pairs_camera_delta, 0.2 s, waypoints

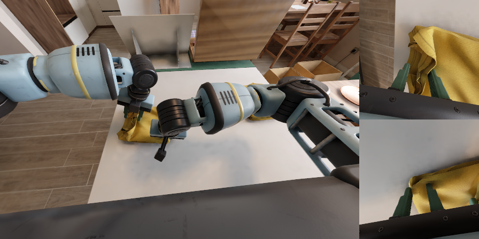R -54 65 474, -19 33 92, -98 -11 -16, 30. L -189 -13 484, -41 57 71, 91 24 34, 40. Base. Head -6 54. Camera 1243, 0 -58 -81

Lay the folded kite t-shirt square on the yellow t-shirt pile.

R: position x=+0 y=+1 z=+1 rotation rx=+0.0 ry=+0.1 rz=-0.1 | L: position x=-2 y=-1 z=+0 rotation rx=+0.0 ry=+4.8 rz=-2.8 grip=-12 | base forward=+0 left=+0 turn_left=+0.0
